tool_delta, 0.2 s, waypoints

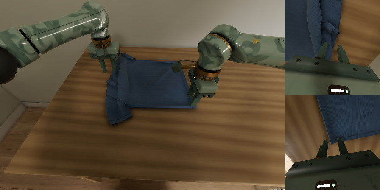R 186 355 277, 0 100 -2, 0 2 100, 32. L -150 345 438, 1 100 0, -100 1 6, 34. Base. Head 3 50. Camera 1200, 0 77 64, 100 0 0

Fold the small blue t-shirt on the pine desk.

R500502513500500499500 L497498522501499499500 B500500500 E499499
